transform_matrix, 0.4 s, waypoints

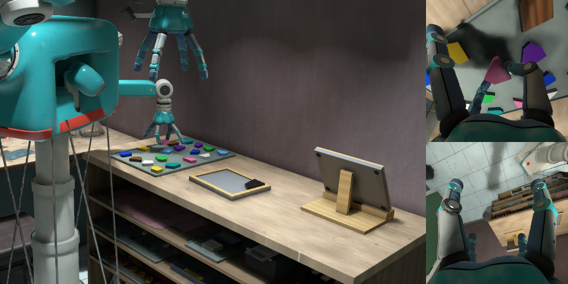R 522 -294 505, 0 0 -100, 0 100 0, 126, tips 0 -73 123, 72 0 123, 0 72 123, -72 0 123. L 64 630 53, 2 1 -100, 12 99 1, 35, tips 0 24 123, 92 0 112, 0 -25 123, -91 0 112. Base. Camera 985 -1274 676, -33 90 -28, 93 36 5
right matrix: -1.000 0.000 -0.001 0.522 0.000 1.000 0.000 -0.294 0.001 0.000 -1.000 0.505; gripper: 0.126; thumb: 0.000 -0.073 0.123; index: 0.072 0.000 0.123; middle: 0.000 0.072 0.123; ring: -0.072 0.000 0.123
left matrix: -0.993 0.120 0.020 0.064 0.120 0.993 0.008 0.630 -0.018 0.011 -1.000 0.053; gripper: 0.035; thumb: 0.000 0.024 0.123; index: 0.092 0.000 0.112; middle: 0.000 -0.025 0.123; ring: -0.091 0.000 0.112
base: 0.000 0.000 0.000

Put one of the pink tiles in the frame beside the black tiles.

right matrix: -1.000 0.001 -0.001 0.522 0.001 1.000 0.000 -0.294 0.001 0.000 -1.000 0.504
left matrix: -0.890 0.452 0.061 0.162 0.453 0.891 0.003 0.584 -0.053 0.031 -0.998 0.066; gripper: 0.021; thumb: 0.000 0.019 0.122; index: 0.087 0.000 0.116; middle: 0.000 -0.019 0.121; ring: -0.086 0.000 0.117
